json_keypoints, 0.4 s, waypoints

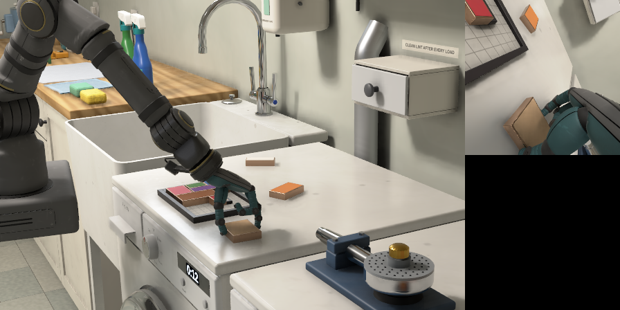R 458 -290 867, 3 -30 -95, 99 11 0, 36, tips 13 6 105, 13 72 105, 5 37 62. Base. Camera 127 -1579 1373, 23 93 -27, 97 -25 -4
{"arm": {"points": [453.6, -253.7, 981.7, 429.8, -292.9, 867.4, 485.4, -286.9, 867.4], "thumb": [12.7, 5.5, 104.5], "index": [13.1, 71.5, 104.9], "middle": [5.0, 36.5, 62.2]}, "base": [0.0, 0.0, 0.000]}

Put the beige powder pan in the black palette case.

{"arm": {"points": [452.2, -249.3, 995.0, 436.9, -288.1, 880.8, 475.6, -283.6, 880.8], "thumb": [13.6, 17.1, 104.5], "index": [14.1, 60.2, 104.9], "middle": [5.0, 36.5, 59.2]}, "base": [0.6, 0.1, 0.000]}
